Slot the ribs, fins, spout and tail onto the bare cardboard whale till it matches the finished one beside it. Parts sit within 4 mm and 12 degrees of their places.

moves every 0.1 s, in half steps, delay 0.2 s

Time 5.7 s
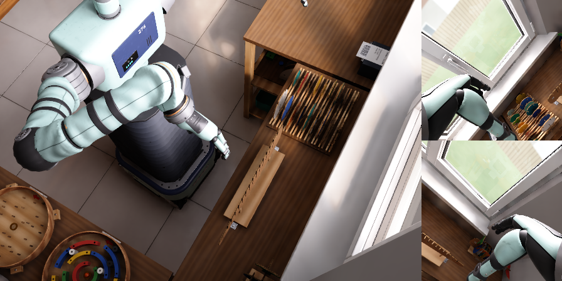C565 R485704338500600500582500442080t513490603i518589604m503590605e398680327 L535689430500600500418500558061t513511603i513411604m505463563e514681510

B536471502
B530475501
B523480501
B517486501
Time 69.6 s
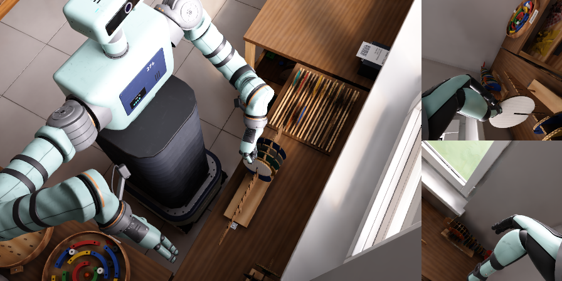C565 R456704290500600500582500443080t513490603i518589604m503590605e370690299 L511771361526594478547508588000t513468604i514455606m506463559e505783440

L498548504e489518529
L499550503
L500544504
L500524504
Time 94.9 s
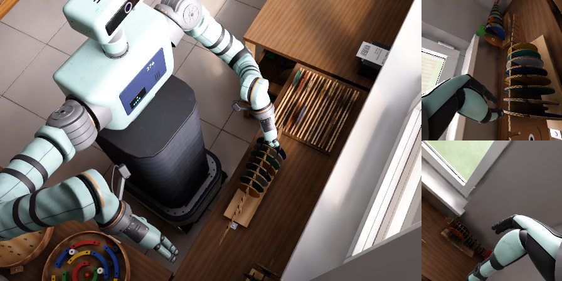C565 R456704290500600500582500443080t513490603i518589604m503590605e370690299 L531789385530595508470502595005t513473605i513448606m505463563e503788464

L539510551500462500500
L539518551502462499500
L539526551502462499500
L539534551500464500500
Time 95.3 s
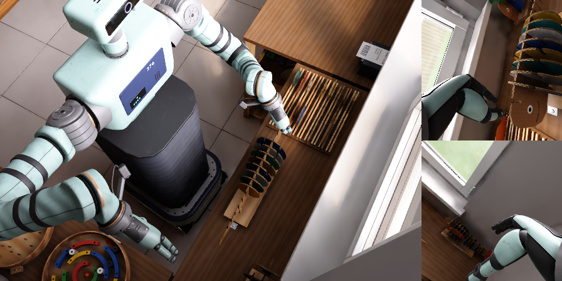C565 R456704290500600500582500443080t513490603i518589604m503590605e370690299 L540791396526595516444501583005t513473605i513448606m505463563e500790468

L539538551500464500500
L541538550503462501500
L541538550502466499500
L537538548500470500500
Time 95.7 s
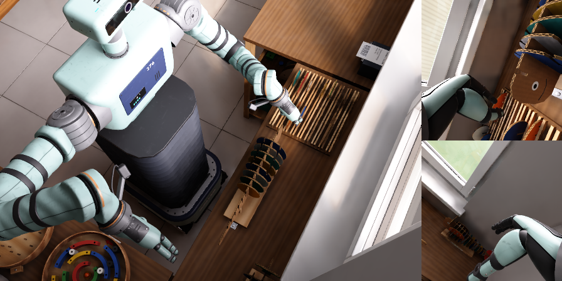C565 R456703290500600500582500443080t513490603i518589604m503590605e370690299 L549799408519595523423500564005t513473605i513448606m505463563e497791473

L531536542500482500500
L523532533
L511518519
L502504508
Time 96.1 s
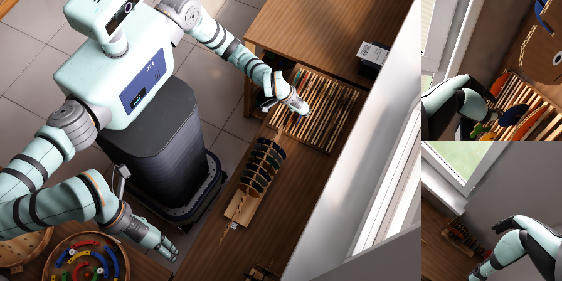C565 R457704290500600500582500443080t513490603i518589604m503590605e370690299 L556808417514595527413499549005t513473605i513448606m505463563e495791478

hold
hold
hold
hold
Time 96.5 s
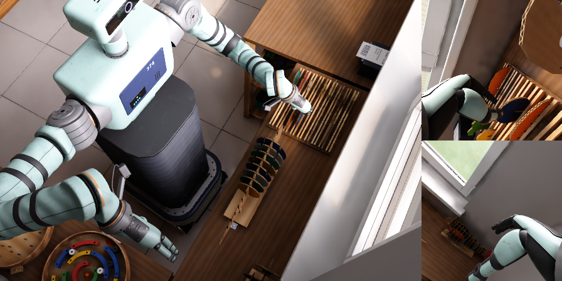C565 R456704290500600500582500443080t513490603i518589604m503590605e370690299 L557810419515595527413500549005t513473605i513448606m505463563e495791479

L497498499
hold
hold
hold
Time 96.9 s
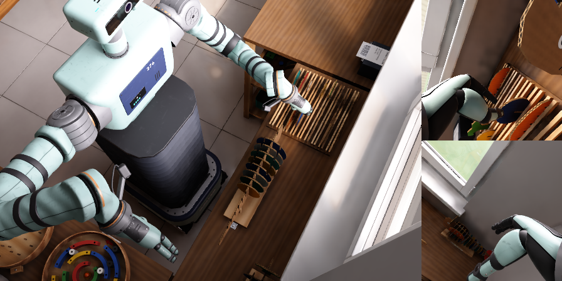C565 R457703290500600500582500443080t513490603i518589604m503590605e370690299 L557810419515595527413500549005t513473605i513448606m505463563e495791479

L498508501t500494500i501507500
L497518499
L498516501t500493499i501508499
L500512504t500494500i501506499
L500506504t500496499i500505499m500500499
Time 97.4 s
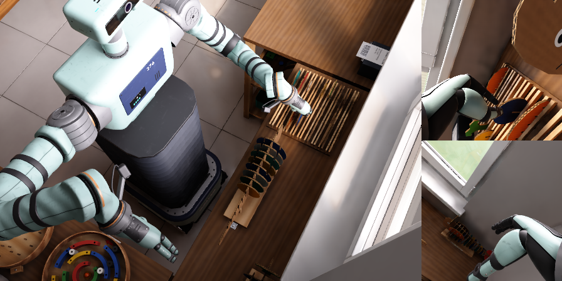C565 R457704290500600500582500443080t513490603i518589604m503590605e370690299 L557813418515595527413500549000t513469605i514453606m505463563e494791480

L499498503m500500498
L499482503i501505498m501500497
L498464501t501496498
L496444498m500500498e513498483
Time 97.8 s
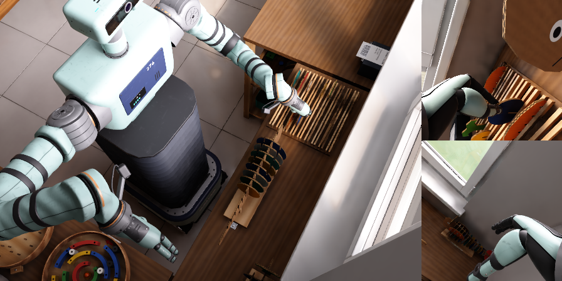C565 R457703290500600500582500443080t513490603i518589604m503590605e370690299 L557814419515595527413500549000t512468605i514455606m505463561e494791480

L492428493e516498472
L481416479499502498500
L469414462499508498500
L461416453500522500500
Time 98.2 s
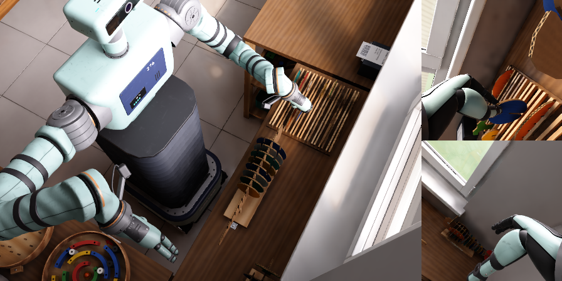C565 R457703290500600500582500443080t513490603i518589604m503590605e370690299 L556801417515595527413500549000t513468604i514455606m505463559e497791473

L459420450500532500500
L458426451499536498500
L459432452499536498500e512488437
L459444452497536499500e510486446
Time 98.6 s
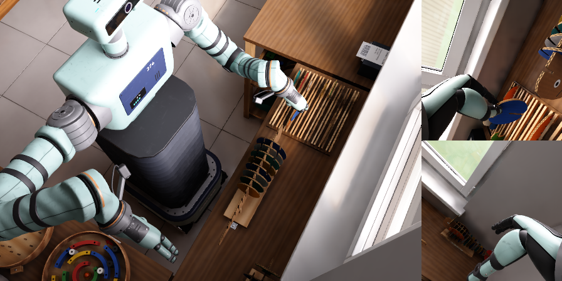C565 R456704290500600500582500443080t513490603i518589604m503590605e370690299 L548783406520595523423501564000t513468604i514455606m505463559e499791458

L459458450497536499500
L459474450497536499500
L459486452497536499500
L460492454497536499500
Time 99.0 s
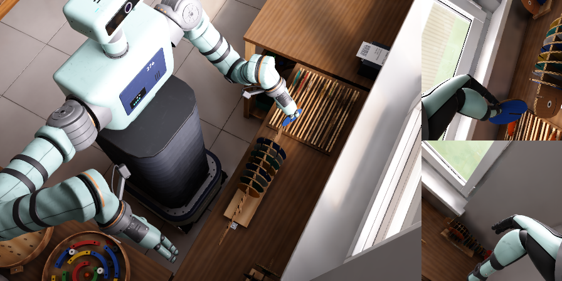C565 R456704290500600500582500443080t513490603i518589604m503590605e370690299 L539772394527595515444503583000t513468604i514455606m505463559e500789448

L460496454498536501500
L459500452498536501500
L459502452497536499500
L460502451497536499500
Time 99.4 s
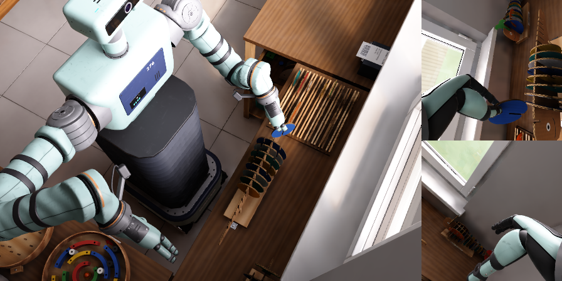C565 R456704290500600500582500443080t513490603i518589604m503590605e370690299 L530771383530595506469504595000t513468604i514455606m505463559e501787445

L460502451497536499500e512490493
L461502453497536499500e521486500
L462502455497536499500
L461502453496536500500
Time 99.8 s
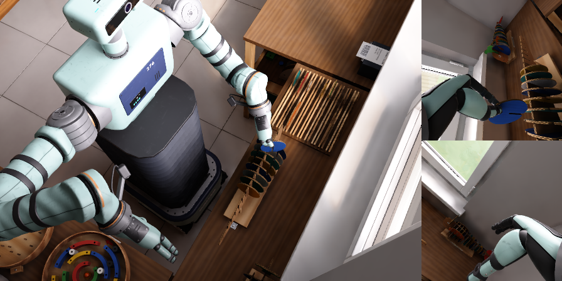C565 R456704290500600500582500443080t513490603i518589604m503590605e370690299 L522773371532595496496505600000t513468604i514455606m505463559e504785444

L459502452496538500500
L459502452497538499500e513484483
L461504453497536499500e518480483
L464504454497534499500
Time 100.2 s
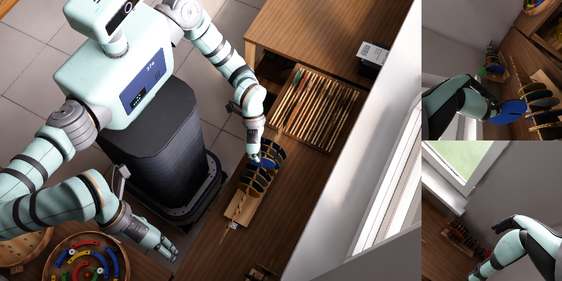C565 R456704290500600500582500443080t513490603i518589604m503590605e370690299 L513774359530594486524507597000t513468604i514455606m505463559e505782439

L463506456497530499500e504486475
L468514461e510486485
L475518468498504501500e509488492
L485512486e503494498
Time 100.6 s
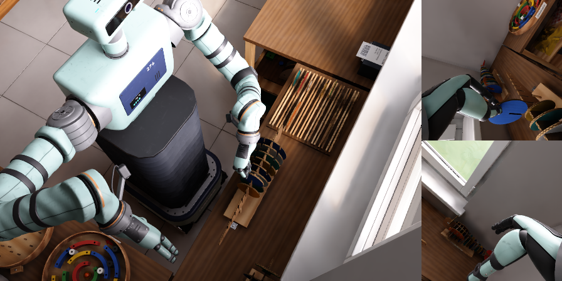C565 R456704290500600500582500443080t513490603i518589604m503590605e370690299 L505776348527594479546507589000t513468604i514455606m505463559e507779435

hold
hold
hold
hold
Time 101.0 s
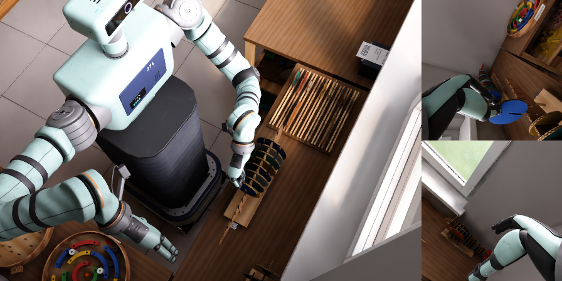C565 R456704290500600500582500443080t513490603i518589604m503590605e370690299 L502778345526594478546508588000t513468604i514455606m505463559e508778434

hold
hold
L502496503
hold
Lt502496499i500503499m500500499
